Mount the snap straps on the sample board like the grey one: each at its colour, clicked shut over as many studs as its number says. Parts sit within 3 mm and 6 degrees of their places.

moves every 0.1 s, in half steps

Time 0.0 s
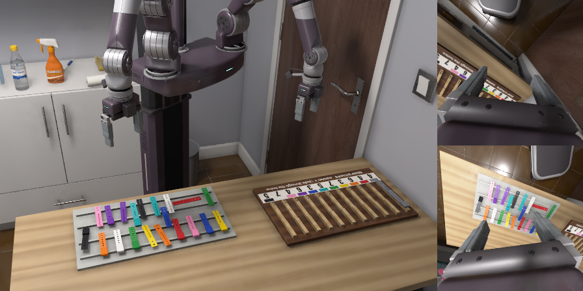C532 R438667524501600500567500574094e447559570 L588690613499600501567500574094e561575640

R501498503 L501498503
R507498507
R518498517
R540498531
R563498546
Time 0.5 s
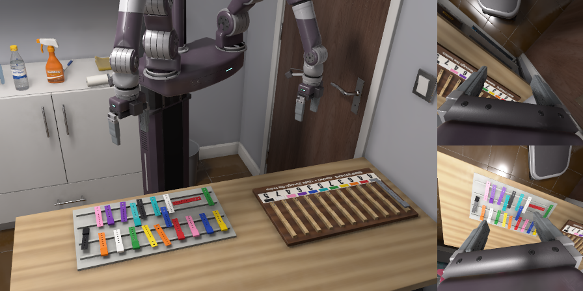C532 R444668528501600500567500574094e449557572 L588690613499600501567500574094e561575640

R579498559
R587498564
R589498565
R589498565
R587498564
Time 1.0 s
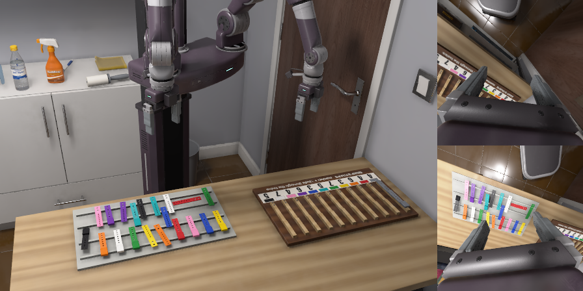C532 R466667544500600500567500574094e459553583 L588690613499600501567500574094e561575640

R587498564
R587500564499500497500
R590500564
R588498563
R584498562
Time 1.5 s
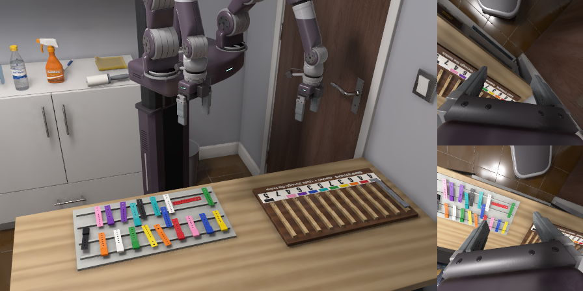C532 R489667560499600499567501574094e467551591 L588690613499600501567500574094e561575640

R573498553
R556498542
R537498527
R521498516
hold
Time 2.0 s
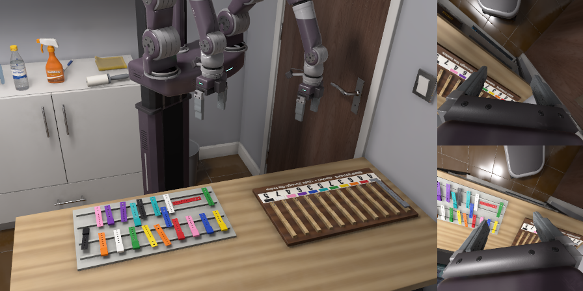C532 R500667568500600500567500574094e472551595 L588690613499600501567500574094e561575640

hold
hold
hold
R501500503
R501498503
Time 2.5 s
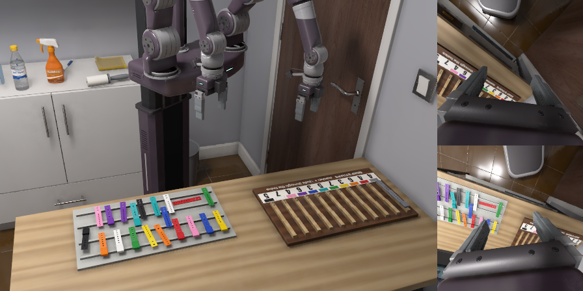C532 R500668568501600500567500574094e472551595 L588690613499600501567500574094e561575640

R498496503
hold
hold
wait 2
B500500496
B500501490
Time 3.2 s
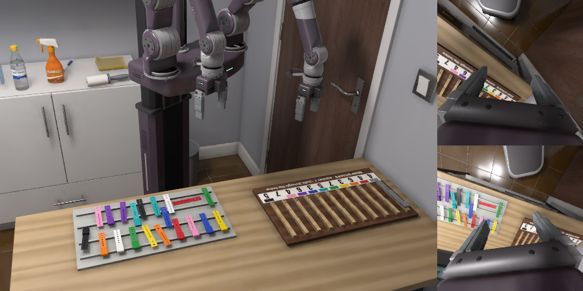C532 R500667568501600500567500574094e472551595 L588690613499600501567500574094e561575640

B500501484
B500501477
B500501471
B500502464
B500503458
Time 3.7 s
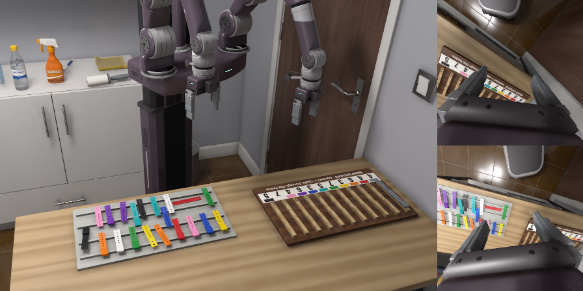C532 R492667567501600500574500568094e467551596 L584690603499600501573500568094e559575633

B500503452
B500503447
B500503442
B499504437
B499504433
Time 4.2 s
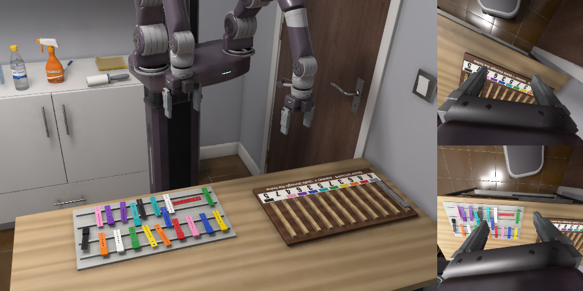C532 R475667566501600500586500552094e456551601 L572690584500600501585500552094e554575618

B500504429
B500504425
R500500500 B500505421
B500505418
B500505416
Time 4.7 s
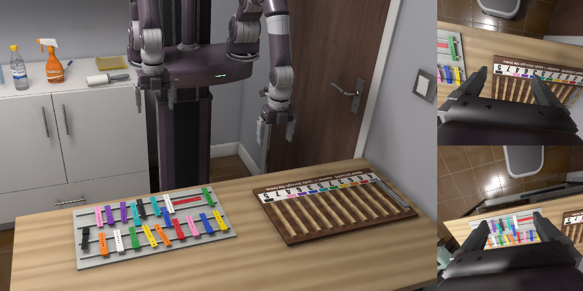C532 R452667572500600500597500526094e443551610 L550690562500600501596500526094e542575600

B500505415
B500505413
B500505412
B500505412
B500505412
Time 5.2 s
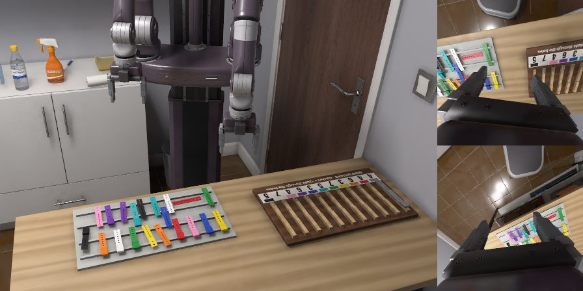C532 R428667586500600499600500494094e432551624 L518690546500600501600500495094e523575584

B500505413
B500505414
B500505415
B500504417
B500504421
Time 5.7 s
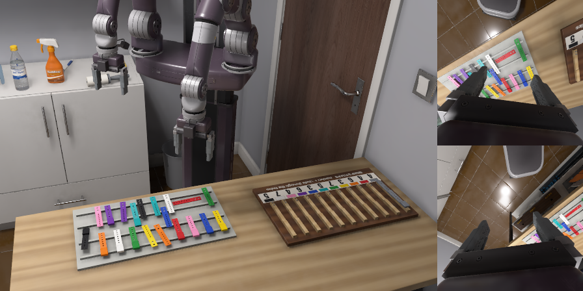C532 R410667606500600499593500464094e426551641 L484690540501600501593500464094e499575575

B500504424
B500505427
B500504430
B500504436
B500503440
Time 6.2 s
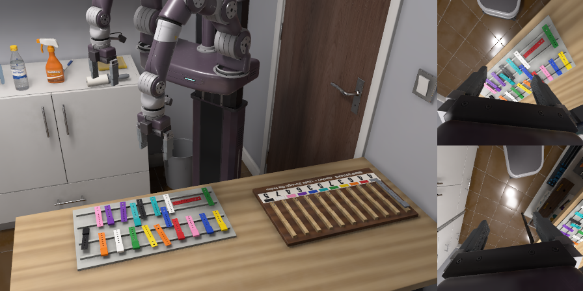C532 R401667626500600499581500441094e425551656 L455690543501600501581500441094e479575573

B499503446
B499503451
B500503457
B500502462
B500501468
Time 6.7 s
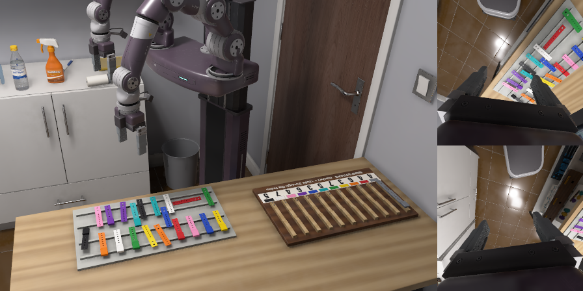C532 R398667641500600499569500428094e427551666 L436690550501600501569500428094e465575575

B500501475
B500501482
B500501489
B500501495
hold
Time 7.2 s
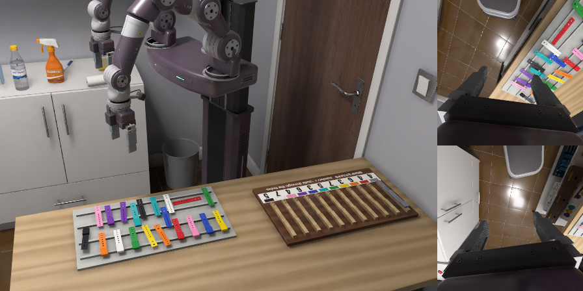C532 R397667646500600499565500424094e428551670 L430690553501600501565500424094e461575576

hold
hold
hold
R502502501 L502500501
R502510501e500512500 L502510501e500514500
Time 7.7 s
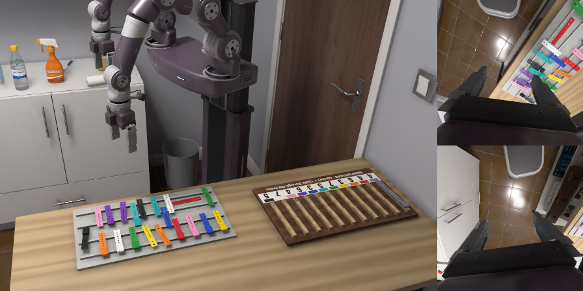C532 R397668645500600499565500424094e427551669 L430691553501600501565500424094e461575576

R502526501e500528500 L502526501e500528500
R502540501e500542500 L502540501e498542499
R502550501e495548496 L502550501e496550498
R501552503e494548495 L502554501e496552498
R501546503e496546498 L501546503e498546499
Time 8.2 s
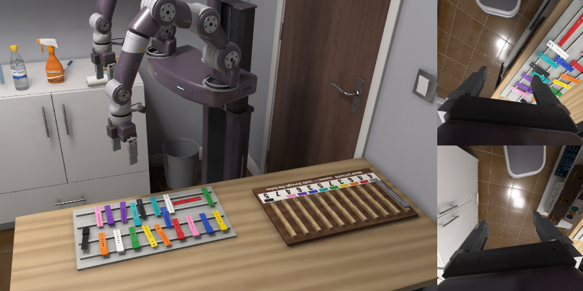C532 R397680646500600500565500424094e426562669 L430703552501600501565500424094e460586575

R502542501e498544499 L501542503e498544499
R502540501e500542500 L504540502e500542500
R504542502e500544500 L504542502e500544500
R502540501e502544501 L502540501e502542501
R502540501e502544501 L500540500e500544500
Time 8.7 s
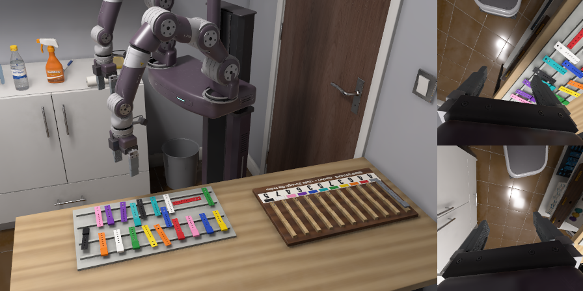C532 R397691645500600499565500424094e426573669 L430714553501600501565500424094e460597575

R502538501e502542501 L500538500e502542501
R502532501e506538505 L502530501e503536504
R502516501e506524505 L502516501e503522504
hold
hold
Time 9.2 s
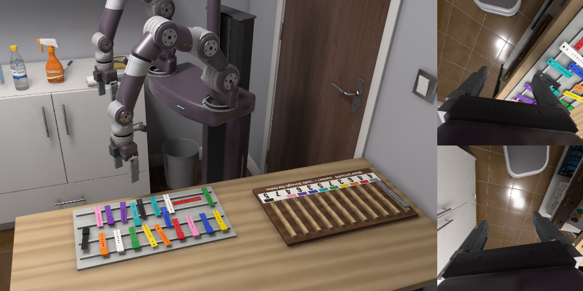C532 R397696645500600499565500424094e428580670 L430719553501600501565500424094e461604576

hold
hold
hold
E508501
E528505
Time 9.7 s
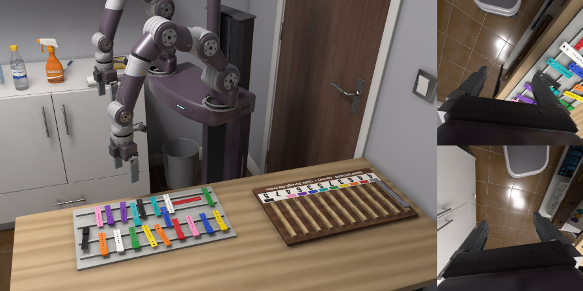C532 R397697645500600499565500424094e428580669 L430720552501600501565500424094e461604576

E557510
E590516
E619521
E642524
R501500501 E656527
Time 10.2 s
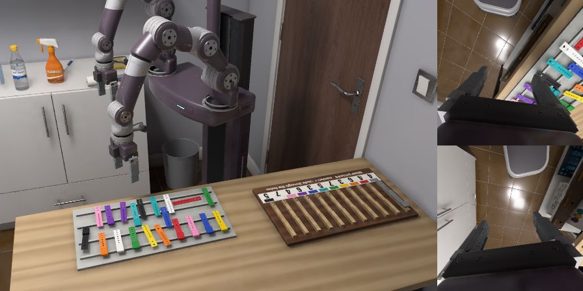C532 R397697645500600499565500424094e428580669 L430720552501600501565500424094e461604576

E661528
E655527
E640524
E617520
L502498502 E586515
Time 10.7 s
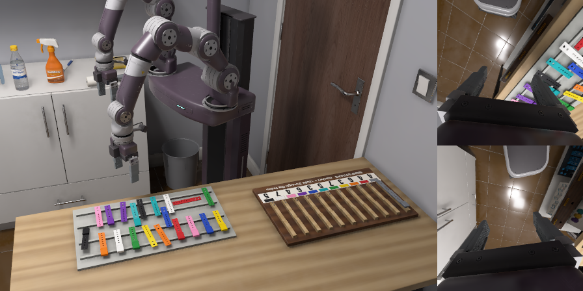C532 R397697645500600499565500424094e428580669 L430720552501600501565500424094e461604576

E552509
hold
hold
hold
hold
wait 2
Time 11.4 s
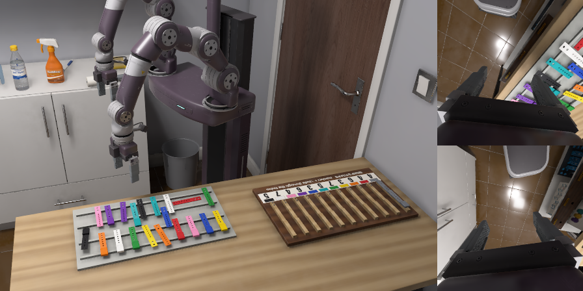C532 R397697645500600499565500424094e428580669 L430720553501600501565500424094e461604576

L512500495500490500460
L525502489500480500460
L543504478500462500460
L560506469500446500460
L573508463499436502462
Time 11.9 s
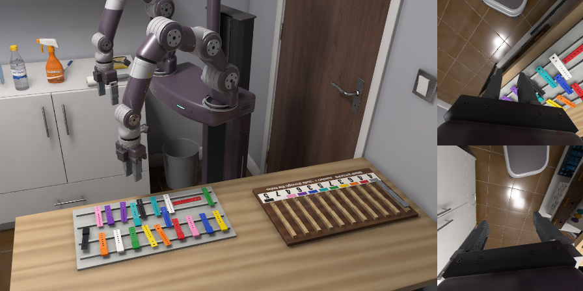C532 R397697645500600499565500424094e427580669 L438721548501600501582500443020e465604572

L576508460499432502500
L576508460500432500500
L577508462498432499500
L575508463498434499500
L571508464500438500500
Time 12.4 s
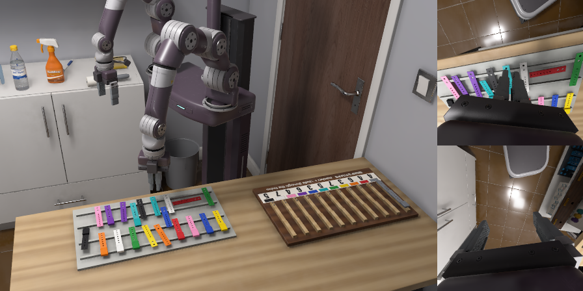C532 R397697645500600499565500424094e427581669 L458723538499600501600501501011e476604564

L558508470501448498500
L543508478499462497500
L525506489498478499500
L512506495498490499500
L504502499
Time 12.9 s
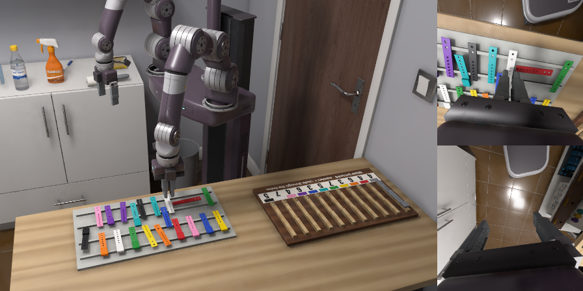C532 R397697645500600500565500424094e427581669 L467725533500600500595500531011e481605560

hold
L502498501500500500500
L501498503
hold
hold
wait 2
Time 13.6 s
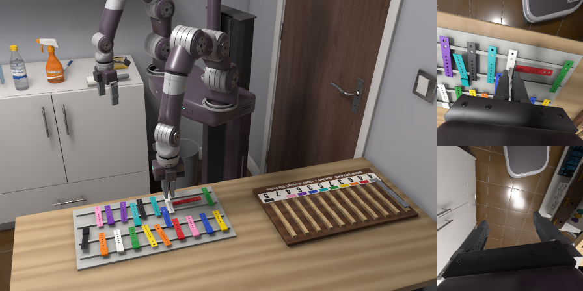C532 R397697645500600500565500424094e427581669 L467726533500600500595500531011e481605560

L501496503
hold
hold
hold
L498508506
L499518510
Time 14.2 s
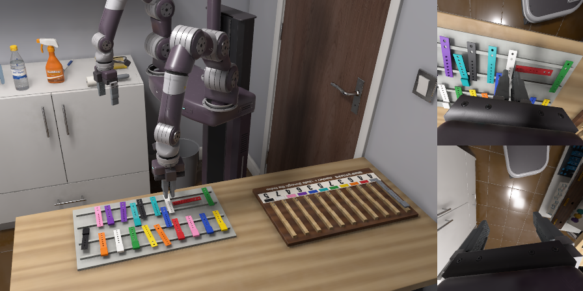C532 R397697645500600500565500424094e427581669 L467726533500600500595500531011e481606560

L499526510
L499526508
L498522506
L499514504
L501508503
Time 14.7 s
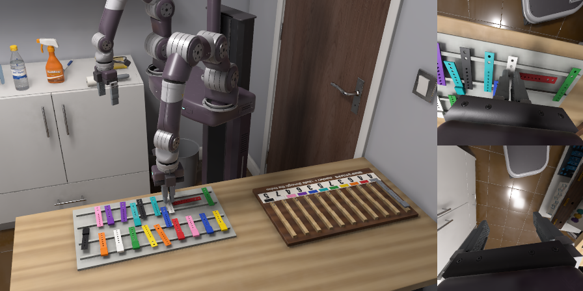C532 R397697645500600500565500424094e427581669 L467732535500600500595500531011e479610558

L502504501
hold
hold
L499498502500500500489
hold
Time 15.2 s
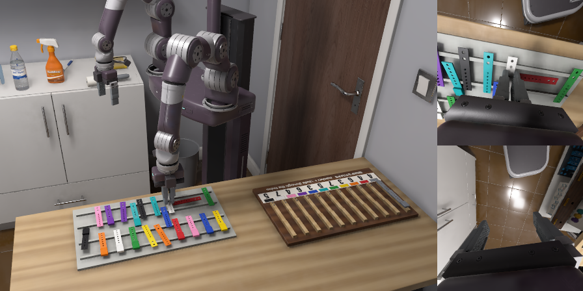C532 R397697645500600500565500424094e427581669 L467733534500600500595500531009e479611557

hold
hold
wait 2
L504482501
L508464502
L523452501
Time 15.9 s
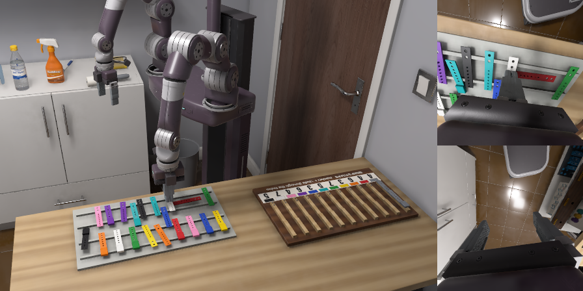C532 R397697645500600500565500424094e427581669 L467730534500600500595500531002e480608559

L544454500
L575472497
L599490494
L613500495
L619502495499498497500
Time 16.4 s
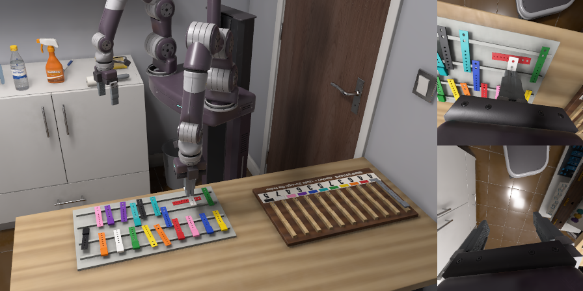C532 R397697645500600499565500424094e427581669 L487724533499600501595501531002e494602559

L621502495
L619502497
L621500497
L621500497
L621502497
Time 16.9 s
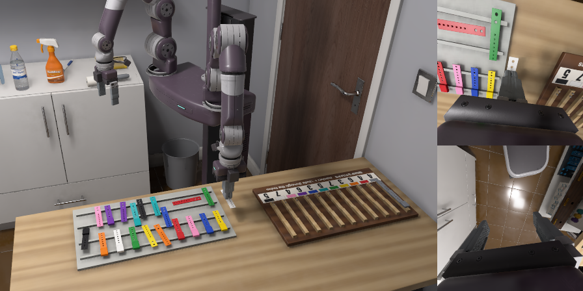C532 R397697645500600499565500424094e427581669 L517724532498600500595501532002e515602558

L619502495
L619500495
L619500497
L619500497
L613500497
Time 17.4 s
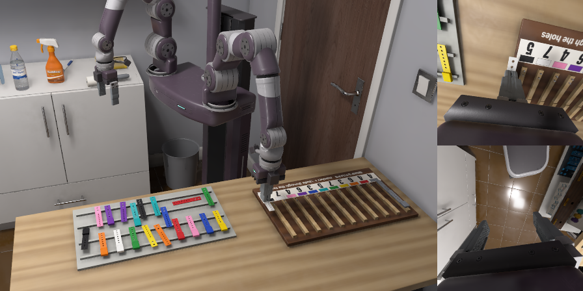C532 R398697645500600499565500424094e427581669 L548725530498600500595502532002e534606559

L594500497
L570500498501500496500
L544500500
L523500501
hold
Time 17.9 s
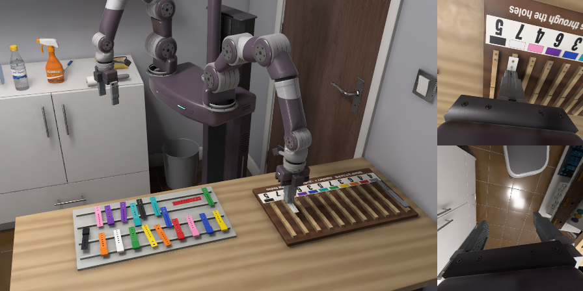C532 R398697645500600499565500424094e427581669 L564725529500600500595500532002e543609560

L502498501
hold
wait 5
L501510504
L502522507
L501530504497500501500
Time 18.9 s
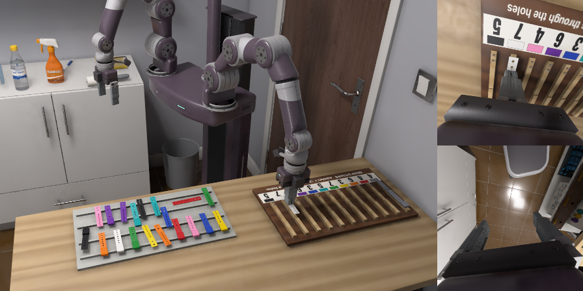C532 R397697645500600499565500424094e427581669 L565728530500600500595500532002e544611560

L499530504
L499524504
L499520504
L499520504
L499522504
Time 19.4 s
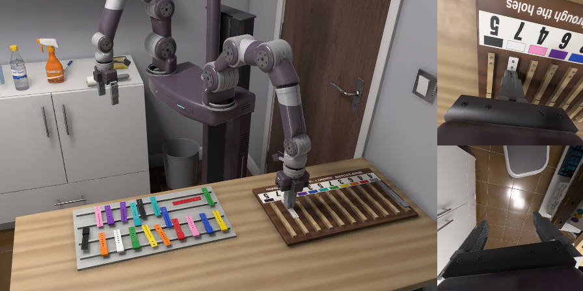C532 R397697646500600499565500424094e427580669 L565731530500600498595501532002e545614559

hold
hold
L499516504
L499510504
L499504502
L499500502
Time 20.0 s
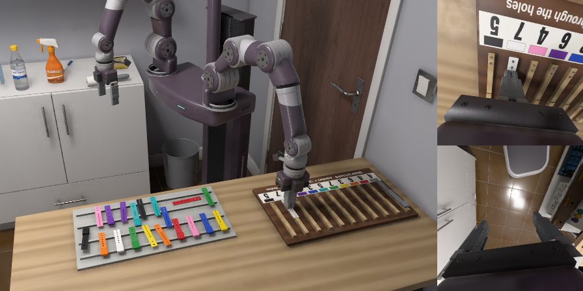C532 R397697645500600499565500424094e427581669 L565731530499600499595501532002e545613559

L499498502
L499498502502500501510
L499496502502500501509
hold
hold
